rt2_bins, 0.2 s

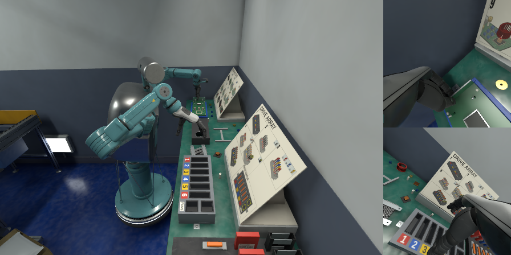R 339 -419 241, 0 0 -100, 94 -35 0, 96, tips 15 -12 123, 21 106 124, 4 106 125. L 540 438 52, -9 -31 -95, -14 -93 32, 0, tips 14 -35 124, 21 -48 124, 5 -49 123. Base. Camera 237 -1116 701, 13 85 -52, 99 -17 -3

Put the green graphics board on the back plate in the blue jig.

0 128 128 128 128 128 128 0 128 128 128 128 128 128 128 128 128 128 128 123 128 128 128 255 128 128 128 128 128 128 128 128 128 128 128 128
